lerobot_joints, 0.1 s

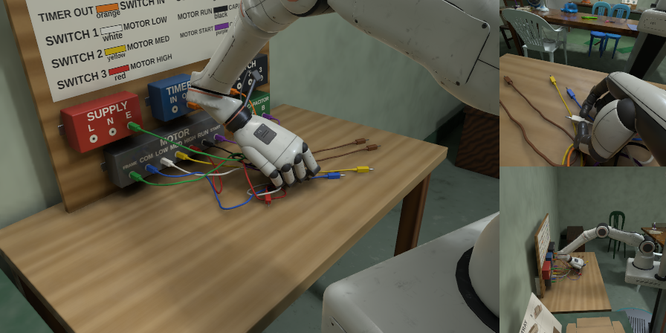R joints -7 68 64 -61 104 159, 646 -91 1, 14 -46 -88, -96 -28 0, 0, tips 22 50 155, 28 77 155, 9 63 90, -14 59 81, -31 59 73. Torso joints 576. Base. Camera -73 384 497, 79 -38 -48, -45 -89 -4
{"j1.pos": -6.9, "j2.pos": 67.8, "j3.pos": 63.5, "j4.pos": -61.1, "j5.pos": 104.1, "j6.pos": 159.3, "grip.pos": 0, "thumb_x.pos": 21.6, "thumb_y.pos": 49.7, "thumb_z.pos": 154.8, "index_x.pos": 28.1, "index_y.pos": 76.6, "index_z.pos": 155.4, "middle_x.pos": 9.2, "middle_y.pos": 62.6, "middle_z.pos": 90.2, "ring_x.pos": -14.3, "ring_y.pos": 58.6, "ring_z.pos": 80.8, "little_x.pos": -30.7, "little_y.pos": 58.5, "little_z.pos": 73.2, "t1.pos": 576.1, "forward.pos": 0.0, "left.pos": 0.0, "turn_left.pos": 0.0}

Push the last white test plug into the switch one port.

{"j1.pos": -6.9, "j2.pos": 67.8, "j3.pos": 63.4, "j4.pos": -61.3, "j5.pos": 104.5, "j6.pos": 159.2, "grip.pos": 0, "thumb_x.pos": 27.0, "thumb_y.pos": 72.8, "thumb_z.pos": 143.1, "index_x.pos": 30.0, "index_y.pos": 58.6, "index_z.pos": 144.3, "middle_x.pos": 9.2, "middle_y.pos": 63.5, "middle_z.pos": 89.2, "ring_x.pos": -14.4, "ring_y.pos": 59.5, "ring_z.pos": 80.0, "little_x.pos": -30.3, "little_y.pos": 58.8, "little_z.pos": 72.5, "t1.pos": 576.1, "forward.pos": 0.1, "left.pos": 0.1, "turn_left.pos": 0.0}
